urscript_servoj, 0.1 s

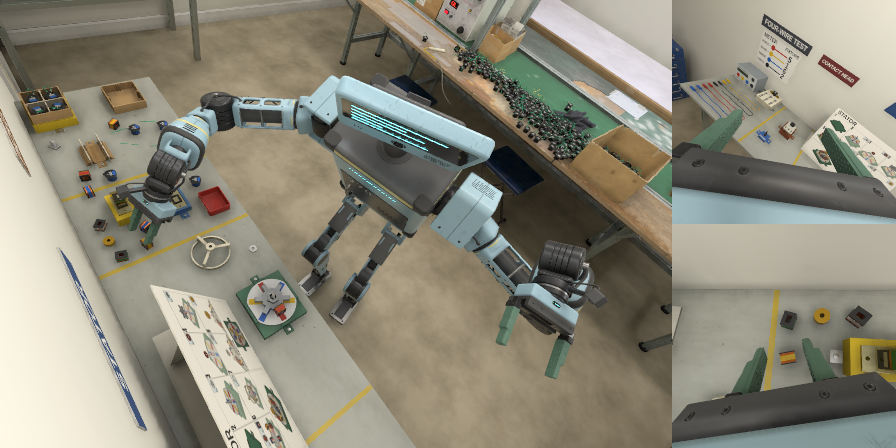R joints 99 58 -61 92 -118 71 30, 654 -391 72, 54 1 -84, 3 -100 0, 50. L joints 50 73 41 133 66 -93 -132, 426 478 388, 93 17 -32, 25 -94 22, 110. Torso joints 333. Base. Camera 878 191 968, -57 -20 -79, -59 77 23
servoj([1.7245, 1.0165, -1.0582, 1.6144, -2.0563, 1.2347, 0.5251]) # right
rq_move(140) # right
servoj([0.8761, 1.2808, 0.7159, 2.3226, 1.1450, -1.6166, -2.3071]) # left
rq_move(0) # left
set_torso([0.333])
set_base([0.000, 0.000, 0.0000])

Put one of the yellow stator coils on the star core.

servoj([1.7150, 1.0162, -1.0599, 1.6130, -2.0616, 1.2246, 0.5265]) # right
rq_move(158) # right
